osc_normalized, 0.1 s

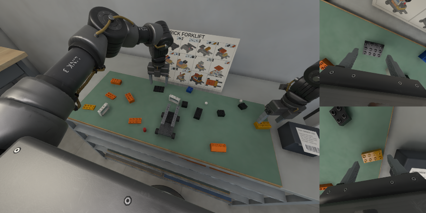R 590 -346 75, 0 0 -100, 34 -94 0, 78. L 670 223 71, 0 0 -100, 17 -99 0, 78. Base. Head 19 52. Camera 122 25 583, 59 20 -78, 33 -94 0

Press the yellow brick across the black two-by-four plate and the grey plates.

[0.000, 0.000, 0.000, 0.000, 0.000, 0.000, -0.41, -0.004, -0.002, -0.044, 0.000, 0.000, 0.000, -0.41, 0.000, 0.000, 0.000, 0.000, 0.000]
